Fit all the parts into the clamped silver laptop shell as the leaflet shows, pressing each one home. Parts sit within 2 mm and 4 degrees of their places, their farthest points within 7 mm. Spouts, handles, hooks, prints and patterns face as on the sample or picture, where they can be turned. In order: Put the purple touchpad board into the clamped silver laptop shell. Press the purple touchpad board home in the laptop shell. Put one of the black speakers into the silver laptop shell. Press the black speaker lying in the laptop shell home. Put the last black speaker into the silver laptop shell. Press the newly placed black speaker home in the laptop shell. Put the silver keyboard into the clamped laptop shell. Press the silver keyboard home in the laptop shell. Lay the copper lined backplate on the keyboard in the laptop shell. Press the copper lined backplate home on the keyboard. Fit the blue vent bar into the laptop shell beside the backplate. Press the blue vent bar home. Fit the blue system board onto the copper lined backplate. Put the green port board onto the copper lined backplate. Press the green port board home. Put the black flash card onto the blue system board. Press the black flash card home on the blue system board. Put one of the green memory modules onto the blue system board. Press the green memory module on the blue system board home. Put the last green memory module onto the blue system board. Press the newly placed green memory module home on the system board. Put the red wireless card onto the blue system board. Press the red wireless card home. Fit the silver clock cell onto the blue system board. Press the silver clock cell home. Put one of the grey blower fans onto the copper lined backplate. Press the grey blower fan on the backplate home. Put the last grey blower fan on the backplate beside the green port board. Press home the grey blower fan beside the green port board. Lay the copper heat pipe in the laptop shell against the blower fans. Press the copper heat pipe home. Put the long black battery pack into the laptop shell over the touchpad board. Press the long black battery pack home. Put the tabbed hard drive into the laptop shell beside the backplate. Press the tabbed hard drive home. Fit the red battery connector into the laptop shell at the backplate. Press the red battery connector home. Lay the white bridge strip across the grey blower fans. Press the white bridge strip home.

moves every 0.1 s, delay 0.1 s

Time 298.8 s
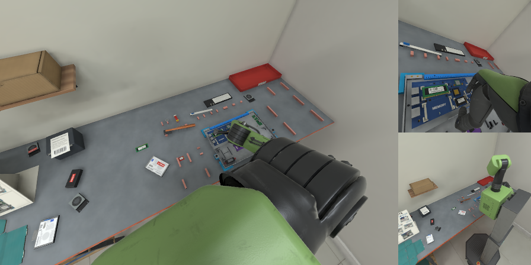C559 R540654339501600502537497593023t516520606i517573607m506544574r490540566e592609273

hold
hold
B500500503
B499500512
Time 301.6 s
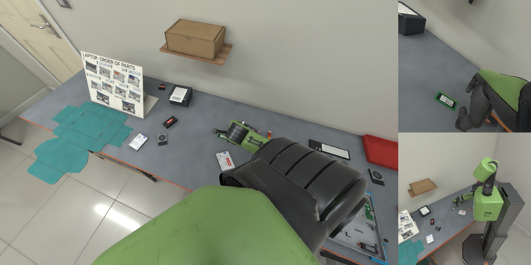C559 R539654339502600502536498593023t516520606i517574607m506544574r490540566e591609273

R502499498
hold
hold
hold
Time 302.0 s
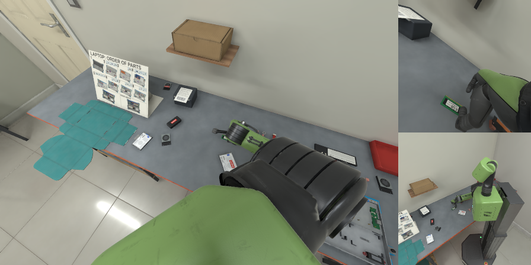C559 R539654340501600502536497593023t516520606i517574607m506544574r490540566e591608273

hold
hold
hold
R497497501
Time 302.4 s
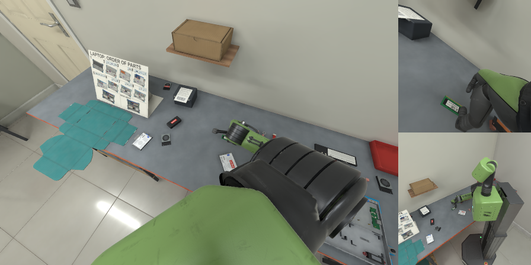C559 R539654339501600502536497593023t516520606i517574607m506544574r490540566e592608273

R493495503
hold
hold
hold
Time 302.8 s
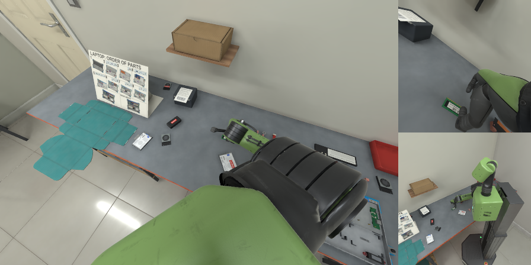C559 R538652340501600502536497593023t516520606i517574607m506544574r490540566e590610273

R500500500
R499505500e501504500
R499513500e501513500
R500521500e501520500
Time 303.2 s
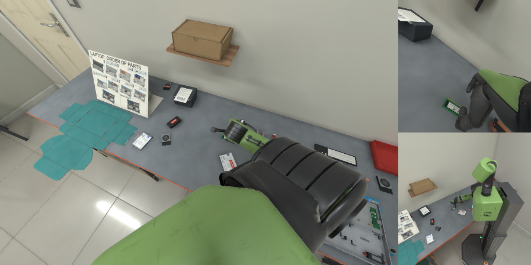C559 R538653340501600502536497593023t516520606i517574607m506544574r490540566e590610274

R500522500500500500500e501522500
R499519500e500520500
R499511500e500513501
hold
